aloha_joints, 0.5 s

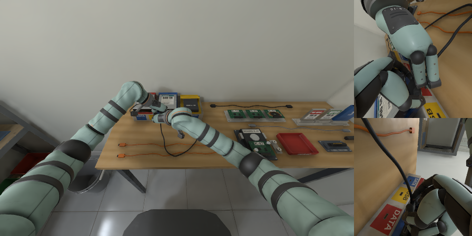R joints 54 15 -44 94 44 -65 -23, 562 80 897, 74 1 -67, -1 100 0, 7, tips 14 26 91, 15 53 92, 5 36 62. L joints 58 30 -29 80 98 -91 -29, 582 80 894, 24 0 -97, 1 100 1, 11, tips 15 -22 91, 15 -54 92, 5 -38 53. Torso joints 227. Base. Head 0 40. Camera 154 1 1349, 67 0 -74, 0 -100 0
[1.014, 0.525, -0.512, 1.393, 1.715, -1.585, -0.514, 0.14, 0.015, -0.022, 0.091, 0.015, -0.054, 0.092, 0.005, -0.038, 0.053, 0.934, 0.266, -0.763, 1.634, 0.763, -1.128, -0.407, 0.08, 0.014, 0.026, 0.091, 0.015, 0.053, 0.092, 0.005, 0.036, 0.062, 0.227, 0.000, 0.000, 0.000, -0.001, 0.691]

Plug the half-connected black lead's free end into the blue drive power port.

[1.026, 0.518, -0.510, 1.370, 1.722, -1.587, -0.540, 0.00, 0.014, -0.032, 0.087, 0.017, -0.042, 0.086, 0.005, -0.038, 0.053, 0.942, 0.264, -0.764, 1.615, 0.760, -1.111, -0.419, 0.00, 0.015, 0.029, 0.090, 0.015, 0.048, 0.091, 0.005, 0.037, 0.062, 0.227, 0.000, 0.000, 0.000, 0.000, 0.691]
